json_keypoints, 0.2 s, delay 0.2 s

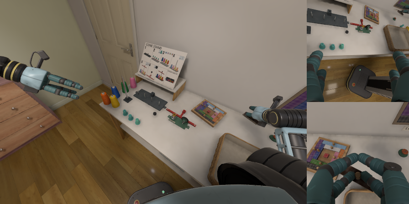R 275 -641 258, 45 -57 -68, -78 -62 1, 0, tips 19 -6 131, 19 7 130, -19 12 131, -19 -12 131. L 523 175 435, 2 -74 -68, -82 -40 41, 112, tips 19 66 131, 19 -66 131, -19 -66 131, -19 66 131. Base. Camera 128 -25 698, 65 -21 -73, -31 -95 0
{"right": {"points": [221.4, -571.9, 339.9, 283.0, -634.7, 257.7, 267.3, -647.1, 257.9], "thumb": [18.6, -5.8, 130.5], "index": [18.6, 7.4, 130.2], "middle": [-18.6, 12.1, 131.2], "ring": [-18.6, -12.2, 130.9]}, "left": {"points": [520.0, 263.0, 515.9, 468.3, 148.6, 461.5, 576.8, 200.7, 408.0], "thumb": [18.6, 66.1, 131.0], "index": [18.6, -66.1, 131.0], "middle": [-18.6, -66.1, 131.0], "ring": [-18.6, 66.2, 131.0]}, "base": [0.0, 0.0, 0.000]}

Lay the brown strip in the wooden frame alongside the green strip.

{"right": {"points": [315.7, -565.7, 280.4, 382.6, -623.0, 198.3, 368.0, -636.7, 198.4], "thumb": [18.6, -3.1, 129.7], "index": [18.6, 3.5, 128.8], "middle": [-18.6, 6.7, 129.2], "ring": [-18.6, -6.3, 128.9]}, "left": {"points": [520.3, 263.3, 515.5, 468.6, 148.8, 461.2, 577.0, 200.9, 407.7]}}
